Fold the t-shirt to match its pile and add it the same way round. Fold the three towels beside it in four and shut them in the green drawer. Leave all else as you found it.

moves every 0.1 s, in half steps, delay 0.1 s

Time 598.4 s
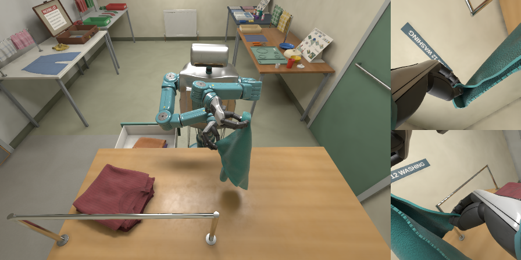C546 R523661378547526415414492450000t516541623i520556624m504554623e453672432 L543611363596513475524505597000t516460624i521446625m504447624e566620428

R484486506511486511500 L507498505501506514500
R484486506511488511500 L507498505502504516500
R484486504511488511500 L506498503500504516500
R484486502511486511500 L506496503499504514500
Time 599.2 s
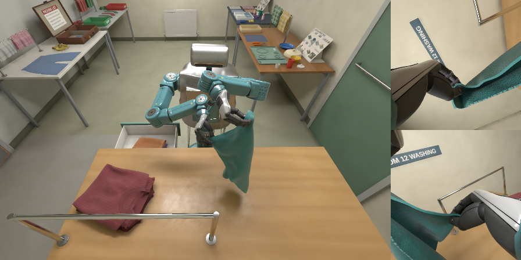C546 R517656380557545431426490433000t516541623i520556624m504554623e443666433 L546610365589533468530510595000t516460624i521446625m504447624e573619427

R482484502504488516500e472478505 L507498505500502518500
R484484502506488516500 L507498507502502518500
R484484502506486516500 L507496509502504516500
R482482502504486516500 L507498509500504516500e520490504
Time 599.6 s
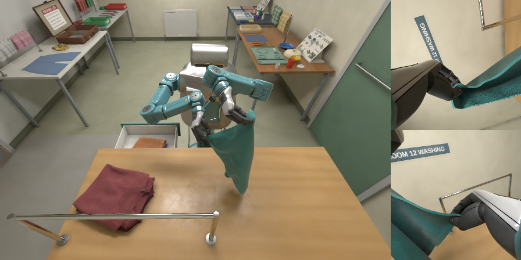C546 R514653381557554438435485426000t516541623i520556624m504554623e437661434 L547610366583544467530514594000t516460624i521446625m504447624e576619427

R482482502504488516500 L505500510500502518500e523490506
R482482502505488514500 L505498512500502518500e519492504
R482480502505486514500 L505498512500502518500e520496504
R482482502504486516500 L505498512500502516500e523494506
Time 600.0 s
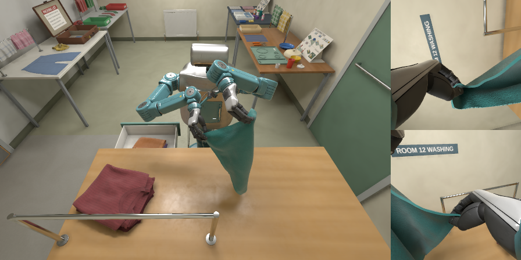C546 R510649381556563446444480419000t516541623i520556624m504554623e432657435 L548611368576555465530518594000t516460624i521446625m504447624e580618428

R484480502504488516500 L505498512500502516500e523494506
R484480502506488516500 L503500514500504518500e523492506
R484480502504486516500 L503500512502504518500e523496506
R484480502504486516500 L503500510502502516500e521496506
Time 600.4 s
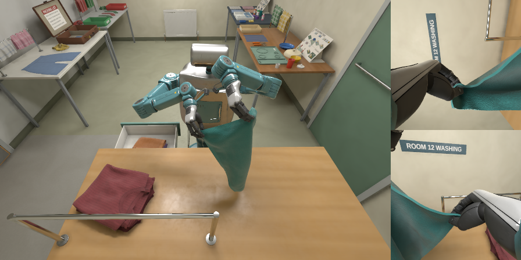C546 R506646382553571454455477414000t516541623i520556624m504554623e428652437 L549611371568564463530522593000t516460624i521446625m504447624e585616429

R484480502502490516500 L501500510500502518500e523494508
R486480503500492516500 L501500512498504520500e527492509
R486480505498492518500 L503502512500504520500e531494511
R486478505498492518500 L503502512500506520500e531490513
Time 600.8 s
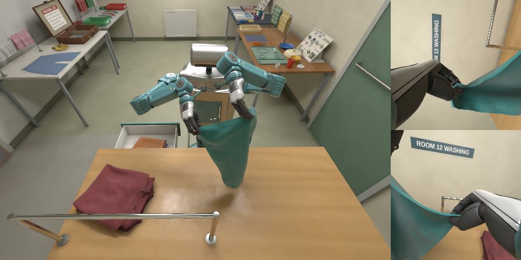C546 R502641383547578459467473410000t516541623i520556624m504554623e425646438 L549611373556573461529527592000t516460624i521446625m504447624e592614431

R484476504498492518500 L501502512500506520500e531492513
R484478504498492518500 L501502512500504520500e529500509
R486478505498492518500 L501506510500504520500e526510501
R486476505498492518500 L501506510500504520500e526514499
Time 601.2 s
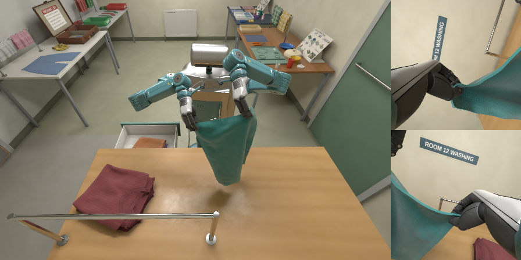C546 R499637384539583460475468409000t516541623i520556624m504554623e424643440 L549612376545580459528531591000t516460624i521446625m504447624e597614433

R486476505498492518500 L503504512500504520500e526514499
R488478505498492516500 L503504512500504520500e526514501
R488478505498494516500 L503506512500504520500
R488478505498494518500 L501508510500506520500
